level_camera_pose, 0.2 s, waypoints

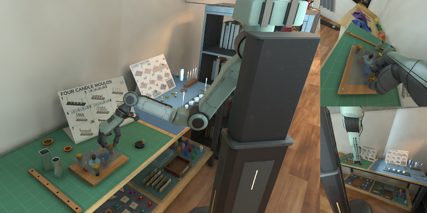R -228 747 957, 0 100 0, -88 0 -47, 15, tips 19 38 148, 32 70 149, 8 75 150, -13 50 70. Base. Camera 821, 1 47 88, 100 -3 0
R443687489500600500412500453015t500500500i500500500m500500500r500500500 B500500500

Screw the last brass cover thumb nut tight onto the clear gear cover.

R443687489500600500407500463000t505536484i496484494m499481492r500501498
